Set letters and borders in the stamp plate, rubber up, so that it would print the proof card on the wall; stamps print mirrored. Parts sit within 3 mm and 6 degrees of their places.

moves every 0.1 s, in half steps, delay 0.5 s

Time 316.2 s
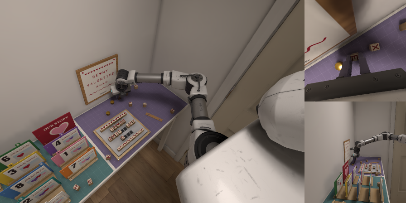C549 R476694418486596526589500546019e569618381

R493472363499562498500
R506488367499566498500e454484498
R519498378499568498500
R532502393500568500500
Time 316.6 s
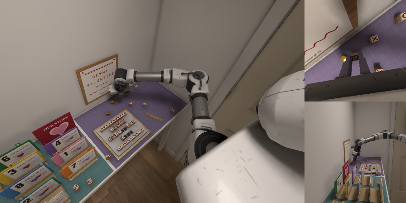C549 R475685408490596528595500532019e568611380

R546504410500568500500
R559508425499568498500
R560508442499560498500
R553508456499548498500
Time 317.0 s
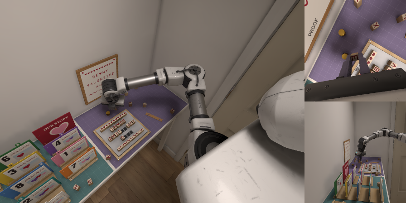C549 R475681380504596529599500485019e560606379

R535506474498530501500
R515506489498514501500
R503520497
R500532500
